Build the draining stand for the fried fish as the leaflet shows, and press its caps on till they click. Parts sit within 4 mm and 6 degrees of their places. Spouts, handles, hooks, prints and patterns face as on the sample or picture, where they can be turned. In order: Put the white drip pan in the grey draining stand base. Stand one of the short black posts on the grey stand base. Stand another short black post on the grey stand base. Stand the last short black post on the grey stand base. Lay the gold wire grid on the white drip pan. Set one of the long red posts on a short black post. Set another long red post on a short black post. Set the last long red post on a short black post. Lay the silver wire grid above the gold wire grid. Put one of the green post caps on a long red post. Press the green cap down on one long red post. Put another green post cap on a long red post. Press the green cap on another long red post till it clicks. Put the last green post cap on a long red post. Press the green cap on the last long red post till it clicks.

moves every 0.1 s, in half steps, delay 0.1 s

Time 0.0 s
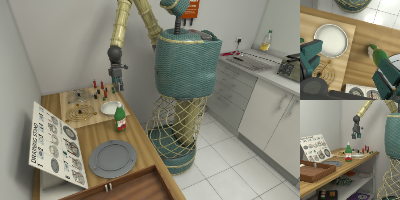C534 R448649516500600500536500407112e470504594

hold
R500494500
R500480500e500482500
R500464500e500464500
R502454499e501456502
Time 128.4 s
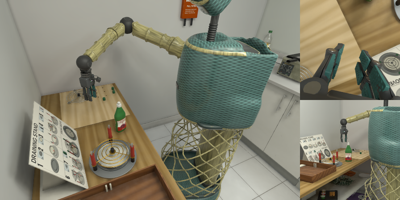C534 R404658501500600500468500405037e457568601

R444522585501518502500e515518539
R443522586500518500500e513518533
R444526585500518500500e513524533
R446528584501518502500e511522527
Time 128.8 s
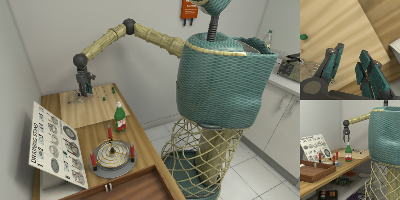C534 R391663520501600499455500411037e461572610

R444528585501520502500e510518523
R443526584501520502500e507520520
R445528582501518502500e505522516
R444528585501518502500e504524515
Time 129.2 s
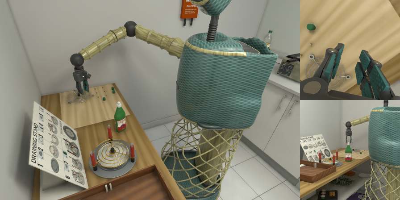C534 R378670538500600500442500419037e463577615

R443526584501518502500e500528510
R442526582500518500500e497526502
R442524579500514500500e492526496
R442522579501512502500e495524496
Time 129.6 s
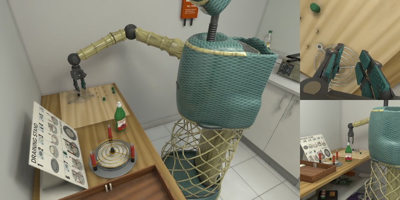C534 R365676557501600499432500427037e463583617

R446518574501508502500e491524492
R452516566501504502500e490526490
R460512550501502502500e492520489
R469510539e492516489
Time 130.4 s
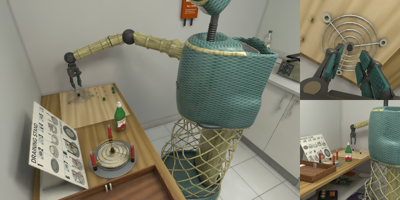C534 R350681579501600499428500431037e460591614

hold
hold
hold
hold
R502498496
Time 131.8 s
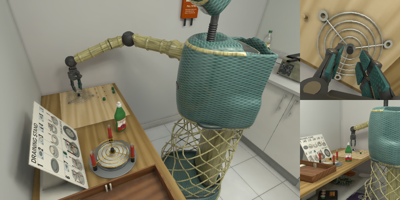C534 R349690579500600500428500431037e459595613

R500552500e495534494
R502540499
R502526499
R500514500
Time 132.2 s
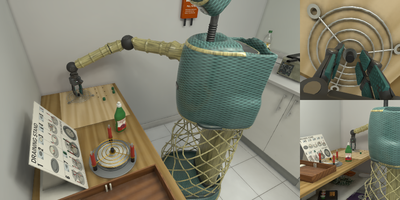C534 R349701579501600500428500431037e457602611

R500506500
hold
R502500499501500502463
hold
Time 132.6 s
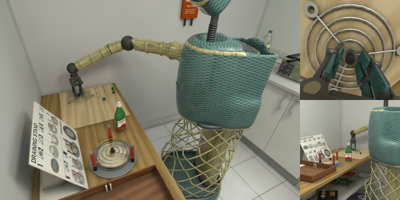C534 R349703579500600500428500431037e457603610

hold
hold
hold
hold
R502488499
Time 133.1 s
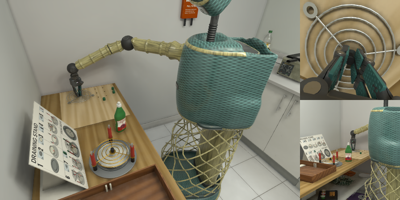C534 R349703579500600500428500431015e457603610

R502478496
R508470487
R518464471
R529460453500498497500e510474513
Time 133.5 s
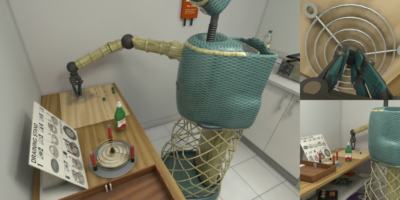C534 R350699577499600500428500431015e458600611

R540456437500494497500
R546454425500488500500
R551452416500484500500e509458508
R552452413499478498500e505468504
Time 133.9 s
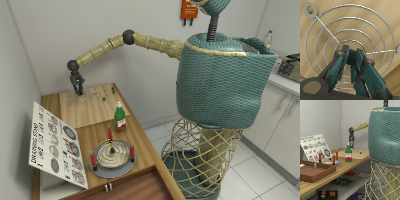C534 R360690563500600501432500427015e460592614

R549454412499474498500e503468498
R549456412499470498500e500472493
R548456411499466498500e495476486
R548458408499464498500e494474482
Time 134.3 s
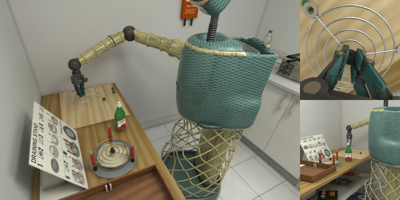C534 R371680544500600500449500414015e460585614

R547460406499466498500e492472476
R545462408499466498500e488476471
R544464406500466500500e486480468
R543466405500466500500e485482464
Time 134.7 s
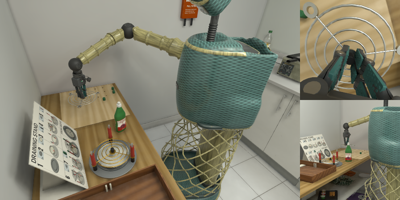C534 R381672524500600500473500404015e459579609

R545466403499466498500e483482458
R543468405499466498500e483486458
R543470405500466500500e482484453
R546474405500466500500e481486449
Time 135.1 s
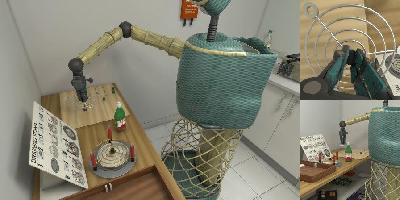C534 R391665503500600500500500400015e455576600

R546474405500466500500e482488446
R546476405499466498500e483488445
R547478404499466498500e484488442
R550480404500466500500e484490439
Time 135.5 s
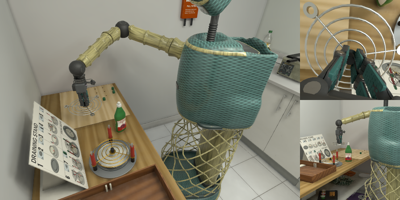C534 R401660482500600500526500403015e451573588

R553482407500466500500e485492441
R557486409498466501500e487494440
R561488411497466500500e488494438
R564490416499466498500e490496437
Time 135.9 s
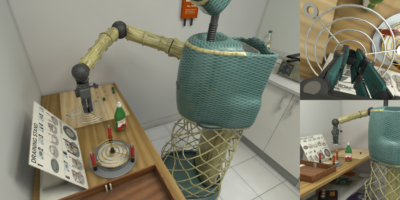C534 R413657462500600500550500414015e448571574

R565492418500468500500e491496439
R574496419500470500500e492498436
R576498422500472500500e494498436
R577500426499476498500e496500438
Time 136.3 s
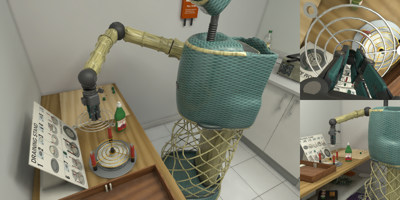C534 R428656444500600501570500428015e446570560

R577502426499480498500e497500437
R570504434500486500500e499502436
R564506439500492500500
R551504448
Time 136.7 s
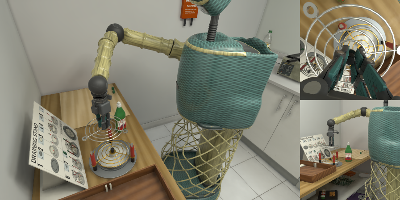C534 R444657428500600501579500438015e445570546

R538502461
R524502472e501506474
R512500483
R505500494
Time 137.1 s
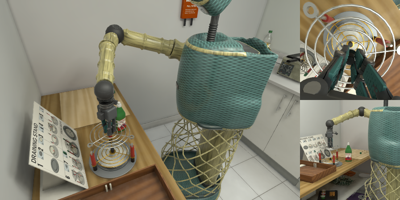C534 R452658420500600501579500439015e446569536

R502498499498498501500
hold
R500498500500500500500
hold
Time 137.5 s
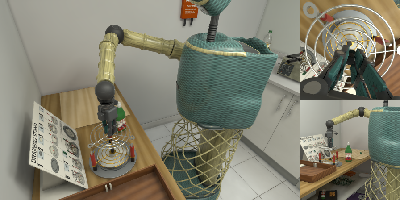C534 R452658420500600500580500439015e446570535

R498508501
R497518502
R497530502
R498536501e495524496
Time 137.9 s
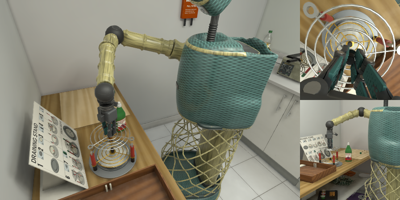C534 R451661420500600500579500439015e445571535

R500534500e495524496
R500530500e496518495
R502526499e498512497
R503526500e496518495
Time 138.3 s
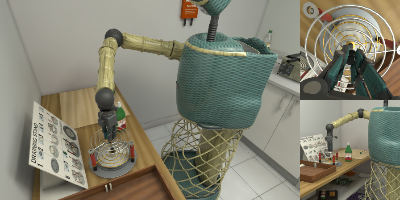C534 R451669420500600500579500439015e444575534

R500522500e498514497
R500516500
hold
hold
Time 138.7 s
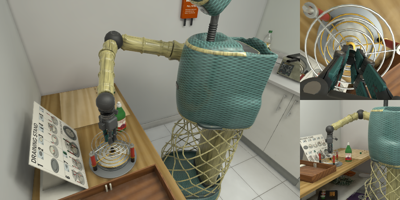C534 R451673420500600500579500439015e444578533

hold
R500504500500500500517
hold
hold
R500500500
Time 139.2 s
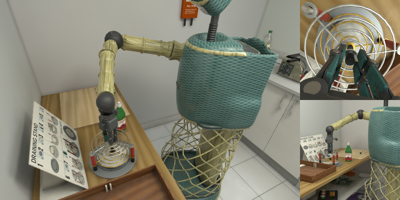C534 R451674420500600500579500439033e444578533

R500492500
R500482500
R500470503
R496458508e502480513
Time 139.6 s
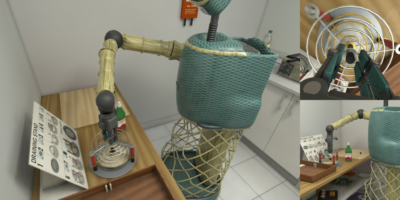C534 R451671420500600500579500439033e444577534

R485454524500500500505e501480532
R471458547e501478554
R459470569e500486573
R451480588e502488589
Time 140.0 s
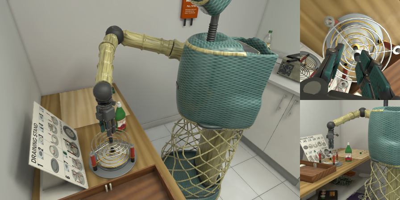C534 R447662428500600500579500439038e445572541

R450492596e505494592
R451498598e506502591
R455502597502500499500e509504591
R456506601e513504593
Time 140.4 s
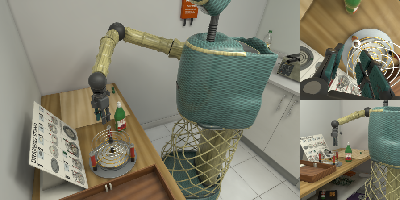C534 R436660448500600499579500439038e445571561

R461510605e517506592
R466514607e521508594
R471514605e525508592
R477516605e528510589
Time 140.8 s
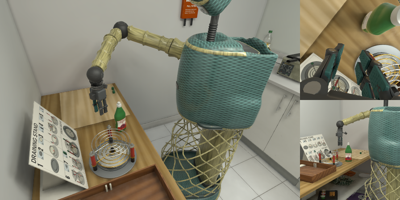C534 R428663472500600500579499439038e449573582

R481520605e531512587
R486522606e535512589
R490522606e538514587
R493524606e543514586
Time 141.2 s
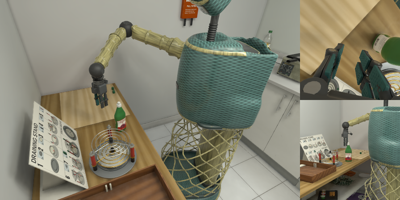C534 R424667495500600500579499439038e456575602

R497526605e546516583
R500526606e549516581
R500526606e552520578
R501526607e557520578
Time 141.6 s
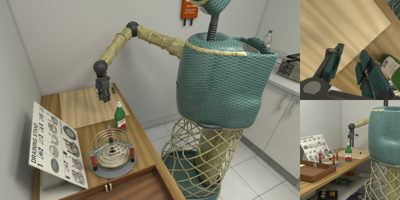C534 R423673519500600499579499439038e466579621

R503526606e558518574
R504526605e559518568
R504528605e561516564
R503526606e566518563
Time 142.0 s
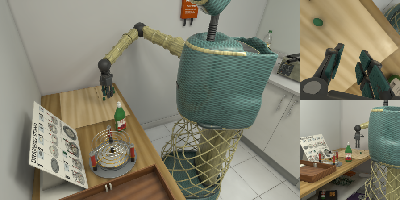C534 R424679542500600499579499439038e480583638

R503524606e565524559
R503520606e568520556
R501520607e566516550
R500520606e565518546
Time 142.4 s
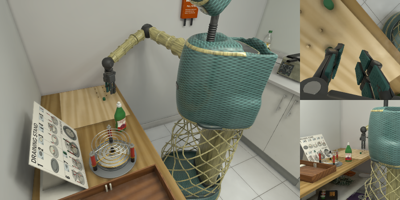C534 R424685566500600499579499439038e495588652

R497516602e561518541
R497514595
R495508582
R494506565
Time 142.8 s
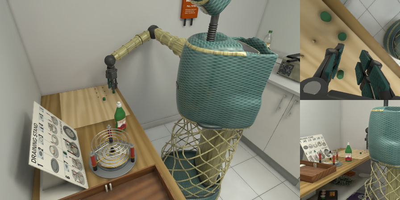C534 R423688588500600499579499439038e508592661

R494502545
R496500528
R498498514
hold
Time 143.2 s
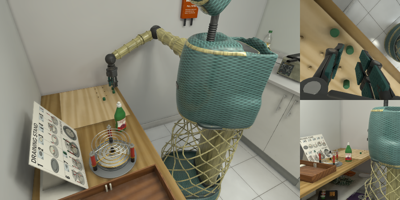C534 R422689597500600499579499439038e514592664

hold
hold
R500510497
R499522496
R500538493e489514496
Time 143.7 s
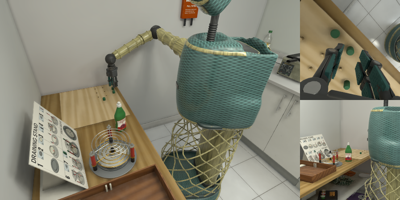C534 R422690597500600500579500439038e514593664

R500550490
R500552493
R499544496
R502530499
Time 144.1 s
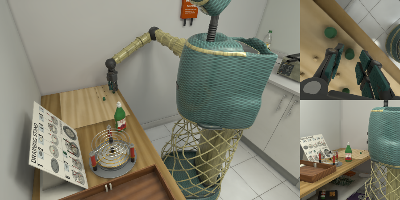C534 R422700596501600500579499439038e510595662

R502518499
hold
hold
R502498499500500500462
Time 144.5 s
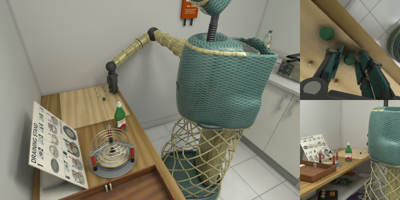C534 R422705596500600500579500439038e508596661

hold
hold
R499500498
hold
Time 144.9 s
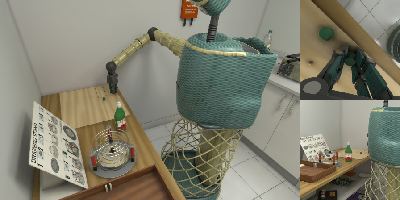C534 R422705596500600500579499439020e508596661

hold
hold
R502490499
R500480497
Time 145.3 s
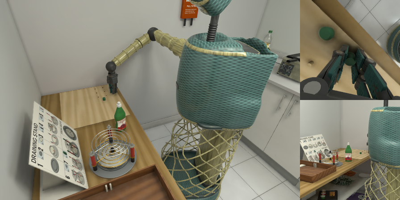C534 R422704596500600500579499439019e508596661

R499474483
R501474464
R501474439e472494483
R501470416e463492478
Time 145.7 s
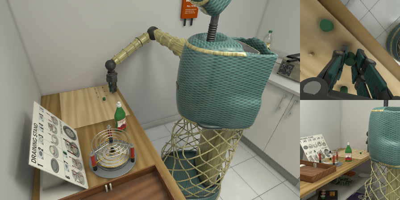C534 R422699590500600500579500439019e507594661

R502468403e451486469
R501466396e443480461
R502466393e443478458
R502468393e442480454
